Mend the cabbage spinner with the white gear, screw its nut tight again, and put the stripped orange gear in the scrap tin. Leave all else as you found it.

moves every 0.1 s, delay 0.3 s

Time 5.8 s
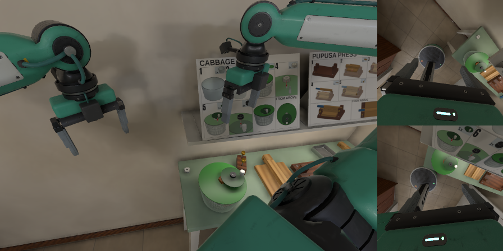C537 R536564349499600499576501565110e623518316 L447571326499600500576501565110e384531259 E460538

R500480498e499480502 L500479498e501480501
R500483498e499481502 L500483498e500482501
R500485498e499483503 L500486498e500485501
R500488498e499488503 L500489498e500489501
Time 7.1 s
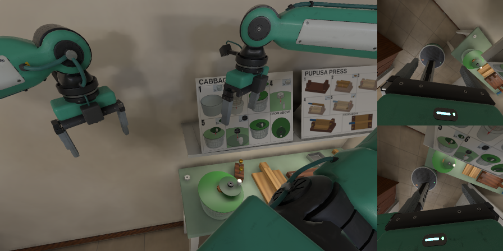C537 R536566349499600500576501565110e623518317 L447572326499600500576501565110e384530259 E460538

B497476480
B496468474
B495461468
B494455463
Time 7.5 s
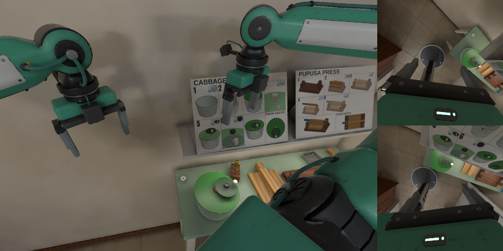C537 R536565349500600500576500565110e624518318 L448572326500600500576500565110e384530258 E460538

B492450458
R501499498 B492445455
R501499497 B491442452
B491441451
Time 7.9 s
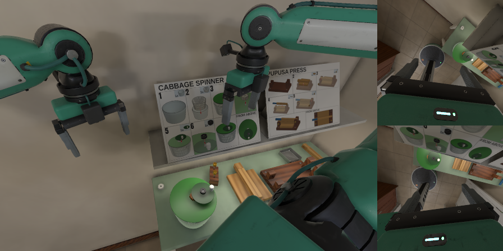C537 R536565349499600500576501565110e620518316 L448572326500600500576500565110e382530255 E460538

B491440450
B491441451
B491442452
B492445455
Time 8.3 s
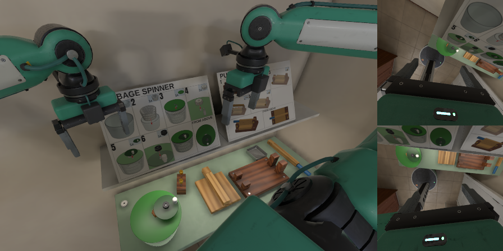C537 R536566348499600499576501565110e619518316 L447572326499600500576501565110e381530254 E460538

B493449458
B493455462
B494461467
B496468473
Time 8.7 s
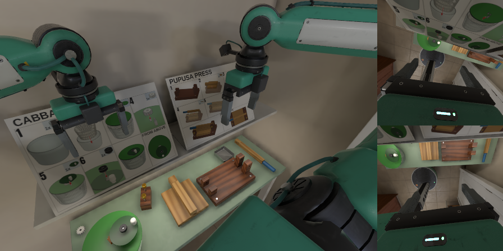C537 R536566348499600499576501565110e619517316 L447572325499600500576501565110e380530254 E460538

B497475479
B498483486
B499491493
hold
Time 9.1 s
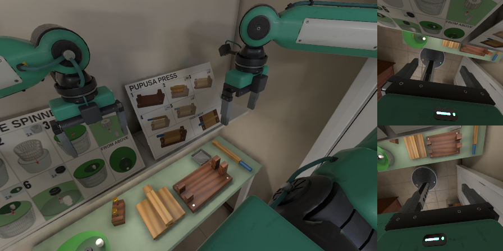C538 R535566348499600499576501565110e620517316 L446572325499600500576501565110e380530256 E460538

hold
hold
hold
hold
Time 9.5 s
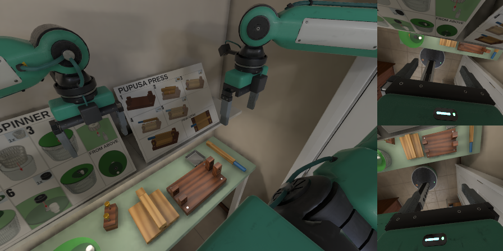C537 R535566348499600499576501565110e622517316 L446572325499600500576501565110e382530258 E460538

E503501
L500499498 E521509
E551521
E584535
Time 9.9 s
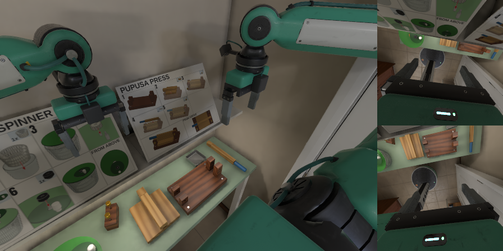C537 R536566349499600500576501565110e623518317 L447572326499600500576501565110e384530259 E460538

E607545
E615548
E604543
E576532
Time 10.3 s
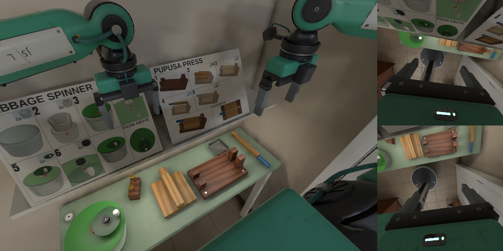C543 R563563338499600500589501545110e641515286 L472570337499600500589501545110e394528287 E474543

hold
hold
hold
hold
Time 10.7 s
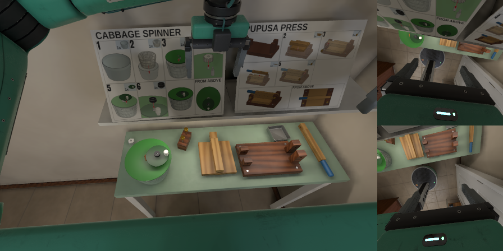C553 R602560305499600500600501505110e652512226 L518567341499600500600501504110e427525328 E498553

hold
hold
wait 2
R499501499
R500505501500501501500
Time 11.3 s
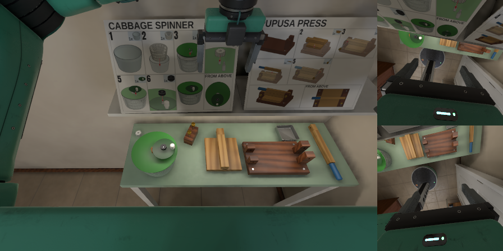C554 R605560301499600500600501501110e651512221 L522566341499600500600501501110e431524331 E500554

R501511504500501503500
R503516506499501503500
R504520507499501504500e509518510
R503526508499502505500e512526512
R503531510499502505500e512528513
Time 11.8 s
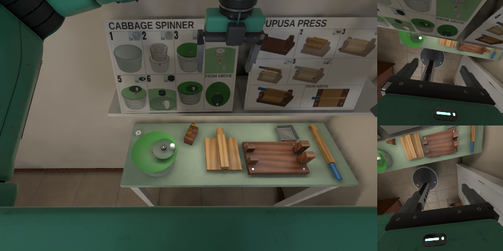C554 R606562303497600500600503500110e653514222 L522566341499600500600501501110e431524331 E500554

R502537510498502505500e512531515
R500542509498502505500e511534516
R497546509498502504500e510538519
R494549509497501503500e510544521
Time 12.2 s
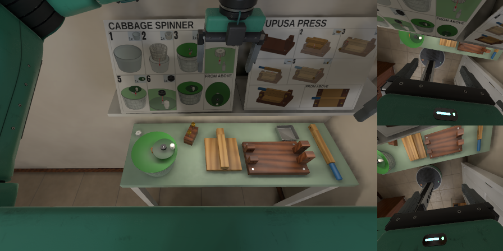C554 R608574307490599498599510497110e657523226 L522566341499600500600501501110e431524331 E500554

R491551508497501502500e507546523
R487552507497501501500e505548524
R483551506498500499500e501550526
R480548506498499497500e498553527
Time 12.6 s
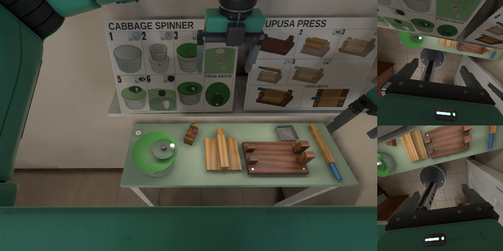C554 R607596312483598494598517494110e661540234 L522567341499600500600501501110e431524331 E500554

R476547506499499495500e494553529
R472544508501499494500e489551532
R467541508502499494500e485551532
R463537509503499494500e481549533
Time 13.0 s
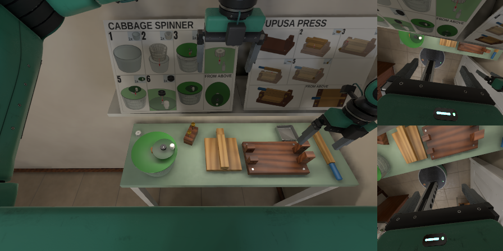C554 R601619315483598489598516493110e662561244 L522566341499600500600501501110e430524330 E500554

R460534509504498494500
R456530509506498494500
R452526509507498494500
R450521509508498495500e467538533
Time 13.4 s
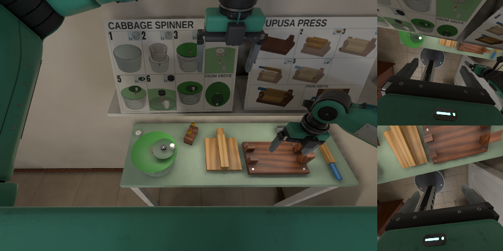C554 R587638319493599490600507495110e656583258 L522566341499600500600501501110e431524330 E500554

R449516508509498496500e466533531
R448511507510498497500e463531529
R447507506511498498500e462528527
R447503504512498499500e462525525
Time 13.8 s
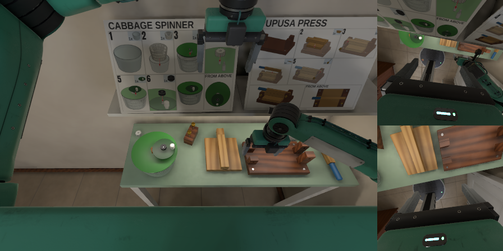C554 R567651324502600499600498498110e642602272 L522566341499600500600501501110e431524330 E500554

R449499502512499500500e462522522
R451495501512499501500e463518520
R454493500511499501500e464515519
R457492499510500502500e466512516
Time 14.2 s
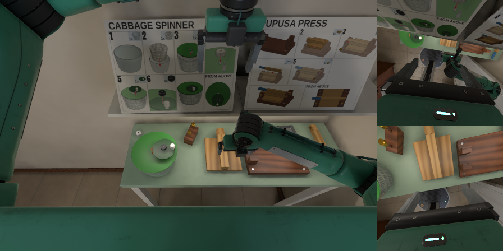C554 R548655327506599513600494500110e626615284 L523566341499600500600501501110e431524330 E500554

R461491498510500502500e469510514
R465490497509499502500e472508512
R470490497508499503500e476506510
R475491497507500503500e480504508
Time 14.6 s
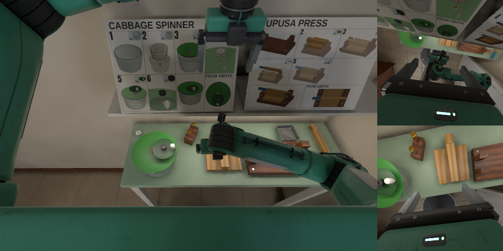C554 R524653328505595532600495501110e610622292 L523566341499600500600501501110e432524330 E500554

R480492496505500502500
R485494497504500502500
R490496498
R496498498
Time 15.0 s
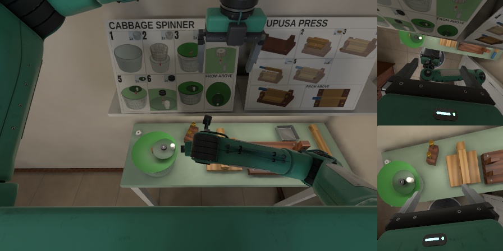C554 R511649327501590543600498501110e599625297 L523566340499600500600501501110e432524330 E500554

hold
hold
hold
hold
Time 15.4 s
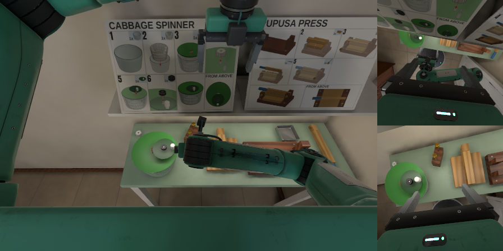C554 R507648326500589547600500501110e595626298 L523566341499600500600501501110e432524330 E500554

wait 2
R499500499501500500460 L495503495494500495460
R498500500501500500460 L490508491487499490460
R495500501501499500460 L483512487478497483460
R493500502501499500460 L477513483471495478460
R492500502500500501474 L472511482468493474500
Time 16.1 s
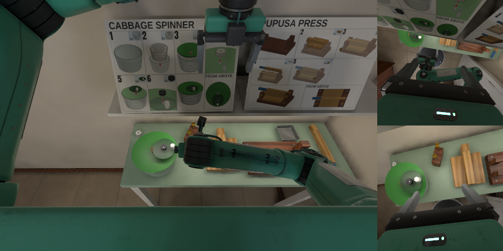C554 R506648327499588547600500501102e594626298 L522567340502600497600498501102e429526331 E500554

R492500502500500501500 L470508481467490472500
R493501501 L468505482467486472500e436569472
R493501501501499500500 L468503485467484473500e439564462
R493501501 L467502489468480475500
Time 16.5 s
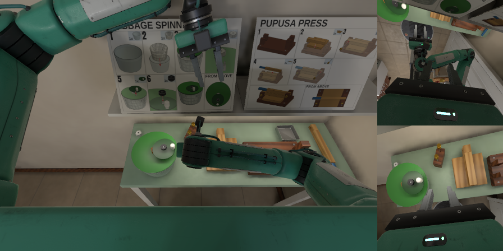C554 R505648327499588547600501501036e593626298 L513572333534586461594470514040e409549330 E500554

R492502502 L467502493468477478500
R492502503 L469504497467475482500
R492502503 L471507501466473485500
R492502503 L473510505466472489500e460519440
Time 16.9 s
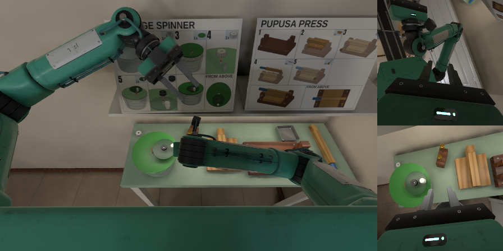C554 R502649329498588548600501502036e591627299 L500574328573538443568452555040e382577314 E500554

R492502503 L476514508465472493500
R492501503 L479520511464473497500
R492501503e492497505 L480525512464474499500
R492501503 L480530513464474500500
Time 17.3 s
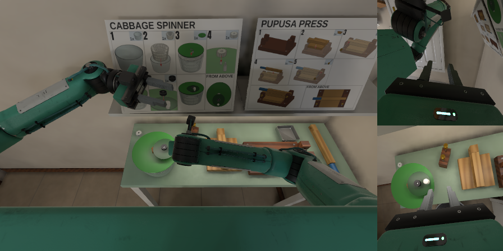C554 R498651331498588548600501502036e588627300 L486577328595496470528479594040e362591288 E500554

R492501503 L480535513463475501500
R492501503 L480540512462476502500
R492500503501500499500 L478544511462477502500
R492500503 L476547509462477502500
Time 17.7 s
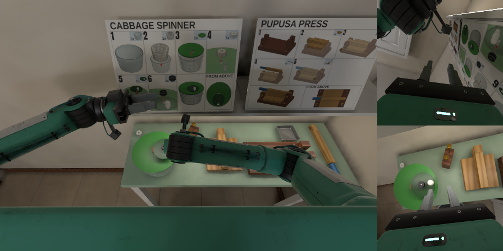C554 R494651333498588548600501502036e584627302 L477588335598489516488533594040e351590267 E500554

R491499503 L475550506462477502500
R491499503 L473552503462477502500
R492499503 L472554499462477502500
R491499503 L472556496462478502500
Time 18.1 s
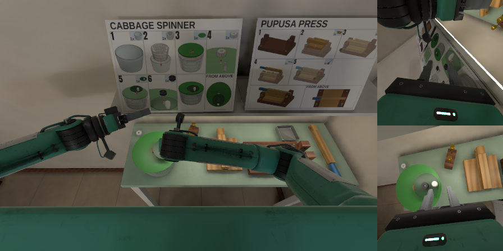C554 R489652335499587549600500502036e580627303 L467607340586512550460577550040e346585258 E500554

R491500504501500500500 L472556493461478501500e501497507
R491501504 L474554489461478501500e503502509
R490502504 L477553486461479500500
R490503504 L483548486460481497500
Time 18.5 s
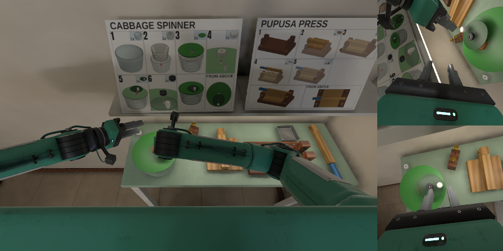C554 R485652336499587549600500502036e575627304 L454632341565547559453587483040e344579259 E500554

R490505504 L489544487460482494500
R490508503499500500500e490498502 L497536491462484490500
R491510503499501500500e490499502 L506526496465486485500
R492510502 L512514504472488482500
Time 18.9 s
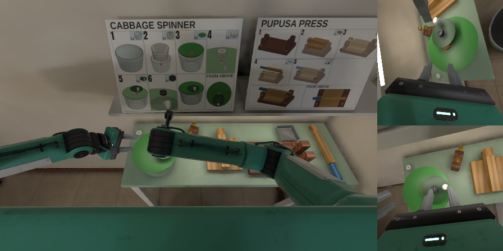C554 R480653339499587549600500502036e571627305 L443655336550577539469558425040e346580264 E500554

R493510501499500500500 L513505510479491482500
R496508500 L511500510487493485500
R498505500 L509498509493495489500
L505498505496497494500
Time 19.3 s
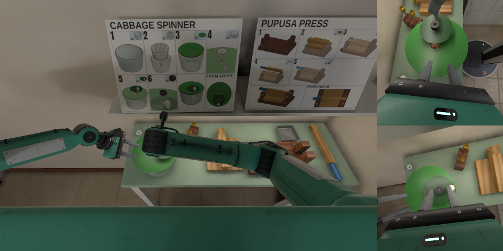C554 R476658340500587548600500501036e567627305 L444668336562578509496515401040e351586271 E500554

hold
R501499499
hold
hold
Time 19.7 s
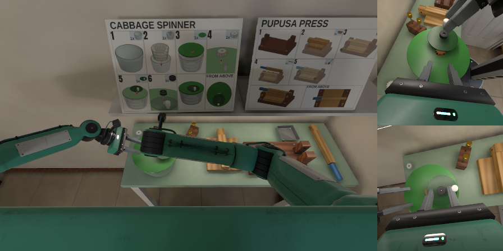C554 R474660341500588548600499501036e565627304 L447668340574567503505500400040e354591273 E500554

hold
R502499499 L502499498
hold
R502499499 L502498498
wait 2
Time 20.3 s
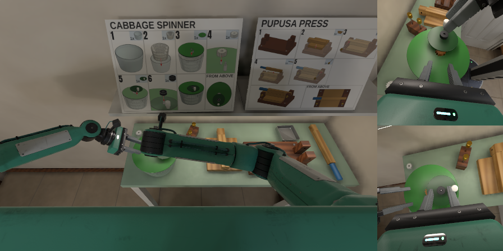C554 R474660341500588548600499501036e565627304 L448668340574567503505500400040e354591273 E500554

hold
R501510500
R502521501
R502523500
R501519499
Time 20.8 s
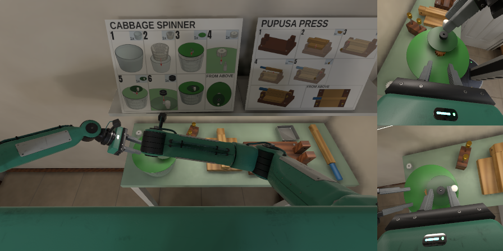C554 R474660341500588548600499501036e565627304 L448668340574567503505500400040e354591273 E500554

R501511499
R501504499
hold
hold
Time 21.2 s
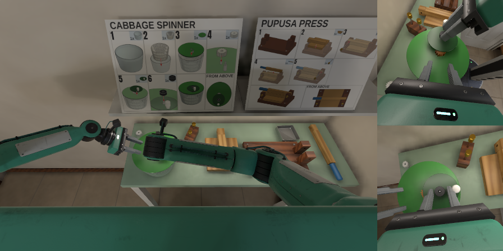C554 R475670342500588548600499501036e566630301 L448668340574567503505500400040e353591273 E500554

R501499499500501500464
hold
hold
hold
